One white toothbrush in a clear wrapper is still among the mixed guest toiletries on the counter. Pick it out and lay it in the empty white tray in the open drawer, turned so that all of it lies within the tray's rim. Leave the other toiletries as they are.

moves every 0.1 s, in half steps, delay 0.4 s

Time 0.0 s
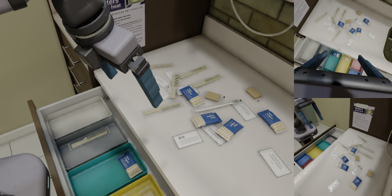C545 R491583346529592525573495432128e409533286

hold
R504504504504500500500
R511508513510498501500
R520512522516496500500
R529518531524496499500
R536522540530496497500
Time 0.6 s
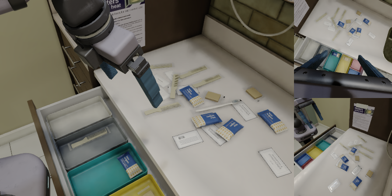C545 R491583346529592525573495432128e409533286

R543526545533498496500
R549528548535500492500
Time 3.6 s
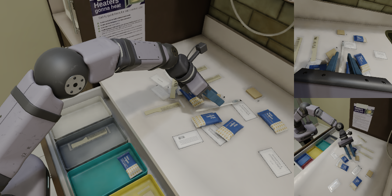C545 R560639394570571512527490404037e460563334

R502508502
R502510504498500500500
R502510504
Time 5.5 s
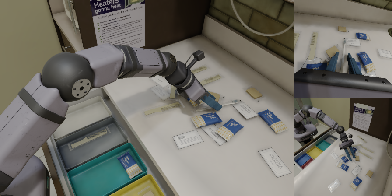C545 R561647395570570512527489404037e462568336

hold
R500500500500500498497
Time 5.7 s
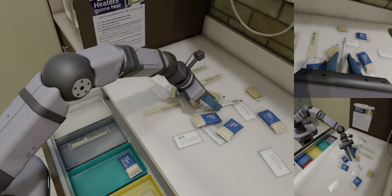C545 R561647395570571511527488405037e462567336

R500502500
R500502500500500500497
hold
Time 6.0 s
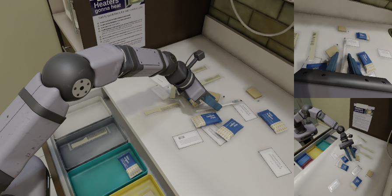C545 R561647395570571511527488405037e462568336

R500500500500500500497
hold
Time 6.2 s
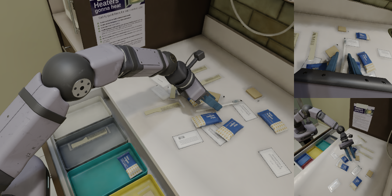C545 R561647395570570511527488405037e462567336

R500500500500500500497
hold
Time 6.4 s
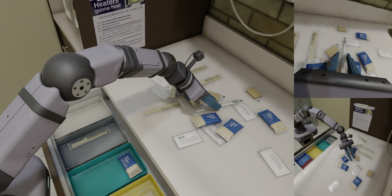C545 R561647395570570511527488405031e462568336

R500500500500500500497
hold
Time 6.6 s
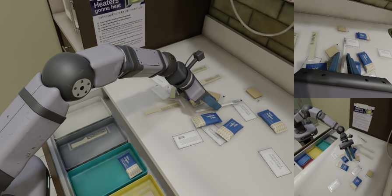C545 R561647395570570511527488405028e462568336

R500500500500500500497
hold
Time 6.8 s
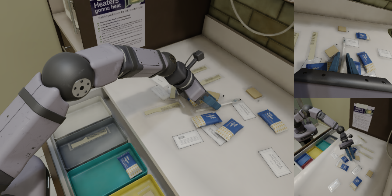C545 R561647395570570511527488405025e462568336

R500502500500500500497
hold
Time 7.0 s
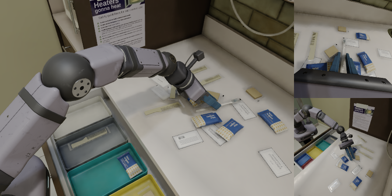C545 R561647395570570511527488405022e462568336

R500504500500500502497
hold
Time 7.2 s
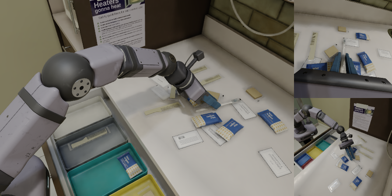C545 R561647395571570511527488405019e462567336

R500504498500500500497
hold
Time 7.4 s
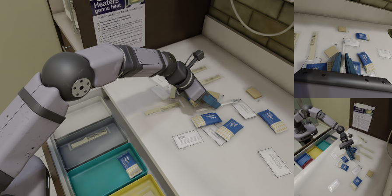C545 R561647395571570511527488405016e462567336

R500504500498500500497
hold
